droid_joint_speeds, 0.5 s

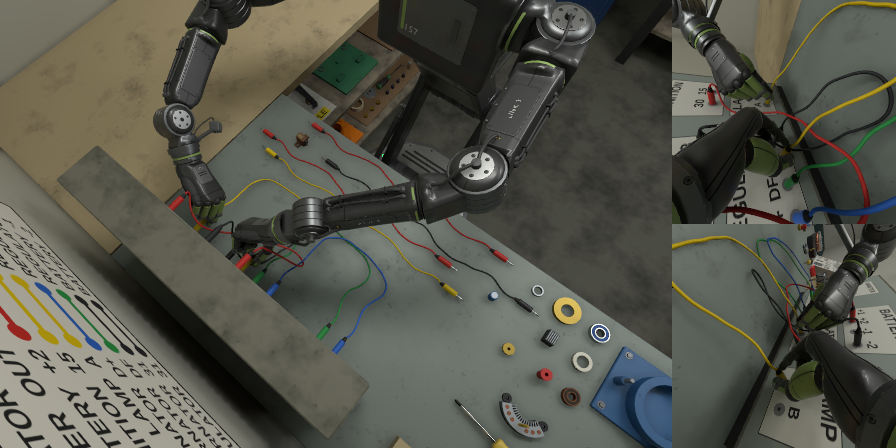R joints 80 37 -91 61 123 -40 -100, 674 -186 80, 58 3 -81, -4 100 1, 4, tips 16 34 124, 16 61 126, 7 45 63, -11 43 56, -22 42 51. L joints 86 11 -105 59 95 -24 -52, 675 -37 79, 60 3 -80, -5 100 0, 4, tips 15 -33 125, 16 -60 125, 7 -44 72, -10 -41 62, -21 -39 56. Torso joints 458. Base. Camera 732 302 922, -26 -27 -93, -64 77 -5

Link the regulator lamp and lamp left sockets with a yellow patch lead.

[0.01, 0.04, -0.02, 0.08, -0.03, 0.02, 0.05, 1.00, 0.000, 0.025, -0.007, 0.003, -0.024, -0.007, -0.001, -0.003, 0.019, 0.001, -0.005, 0.018, 0.001, -0.004, 0.014, 0.03, 0.02, -0.05, 0.07, -0.05, 0.03, 0.10, 1.00, 0.001, -0.018, -0.004, 0.002, 0.015, -0.002, 0.000, 0.000, -0.001, 0.000, 0.002, 0.007, -0.001, 0.000, 0.006, -0.005, 0.000, 0.000, 0.000]
